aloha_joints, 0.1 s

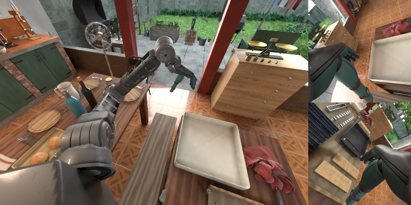R joints -26 69 39 73 106 -79 -94, 398 -685 1021, 22 -14 -96, 53 85 0, 96, tips 15 -12 123, 21 106 124, 4 106 125, -13 107 122. L joints 1 66 37 120 72 -98 15, 422 477 1227, 0 0 -100, -100 0 0, 96, tips 15 12 123, 21 -106 124, 4 -106 125, -13 -107 122. Torso joints 503. Base. Head 77 46. Camera 178 78 1588, 16 67 -72, 97 -23 0
[0.021, 1.147, 0.640, 2.102, 1.263, -1.717, 0.256, 1.00, 0.015, 0.012, 0.123, 0.021, -0.106, 0.124, 0.004, -0.106, 0.125, -0.013, -0.107, 0.122, -0.458, 1.205, 0.674, 1.276, 1.847, -1.387, -1.642, 1.00, 0.015, -0.012, 0.123, 0.021, 0.106, 0.124, 0.004, 0.106, 0.125, -0.013, 0.107, 0.122, 0.503, 0.000, 0.000, 0.000, 1.339, 0.809]

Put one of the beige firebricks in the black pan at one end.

[0.019, 1.143, 0.643, 2.107, 1.261, -1.720, 0.256, 1.00, 0.015, 0.012, 0.123, 0.021, -0.106, 0.124, 0.004, -0.106, 0.125, -0.013, -0.107, 0.122, -0.461, 1.202, 0.680, 1.276, 1.844, -1.391, -1.644, 1.00, 0.015, -0.012, 0.123, 0.021, 0.106, 0.124, 0.004, 0.106, 0.125, -0.013, 0.107, 0.122, 0.503, 0.007, 0.011, 0.008, 1.339, 0.809]
